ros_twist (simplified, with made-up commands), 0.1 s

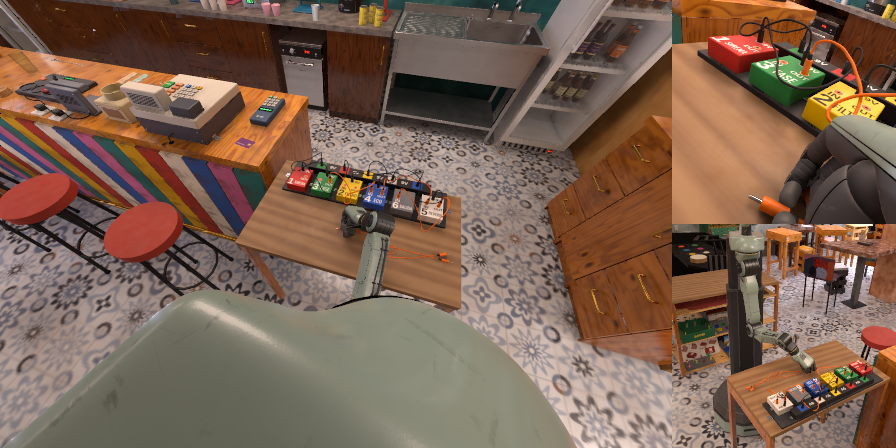R 489 313 -1, -22 24 -94, 75 66 -1, 0, tips 22 42 128, 25 67 130, 8 52 79, -13 49 71. Base. Head 38 57. Camera 86 43 772, 44 34 -83, 61 -79 0

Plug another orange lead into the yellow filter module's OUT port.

twist: {linear: {x: 0.000, y: 0.000, z: 0.040}, angular: {x: 0.00, y: 0.00, z: 0.00}}
gripper: {position: 0.000}
thumb: {thumb_x: 0.000, thumb_y: 0.000, thumb_z: 0.000}
index: {index_x: 0.000, index_y: 0.000, index_z: 0.000}
middle: {middle_x: 0.000, middle_y: 0.010, middle_z: -0.003}
ring: {ring_x: 0.000, ring_y: 0.008, ring_z: -0.019}
cmd_vel: {linear: {x: 0.000, y: 0.000}, angular: {z: 0.00}}
head: {pan: 0.00, tilt: 0.00}
